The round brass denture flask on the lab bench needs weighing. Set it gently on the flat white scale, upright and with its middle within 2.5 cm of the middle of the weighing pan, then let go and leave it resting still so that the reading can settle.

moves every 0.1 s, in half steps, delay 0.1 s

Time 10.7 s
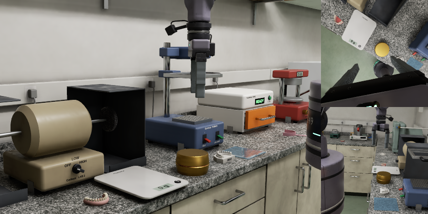C509 R524530523500600500497500600110e591420534

hold
R503512501501506502500
R504532503503516507500
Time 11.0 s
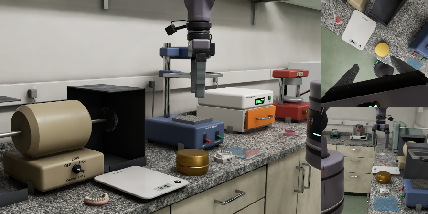C509 R524530523500600500498500600110e591420534

R506544504505524511500
R507546506506530513500
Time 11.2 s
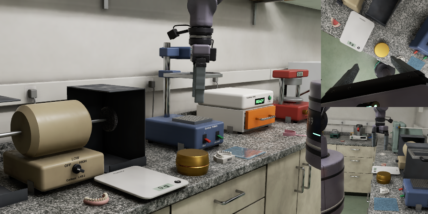C509 R524535524497600502505498600110e590420534

R505544506506532513500
R503540507506532513500
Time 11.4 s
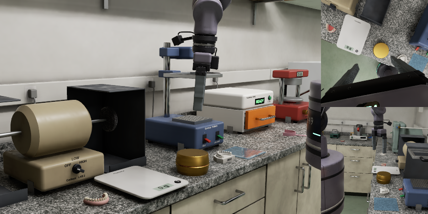C509 R525541524492600506520496598110e590421532

R503538507507534514500
R503536507507534514500
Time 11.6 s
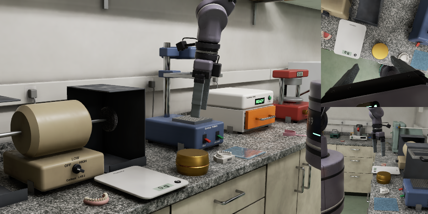C509 R525544525489599508530495595110e589422532

R503534505507532514500
R501532506506530513500
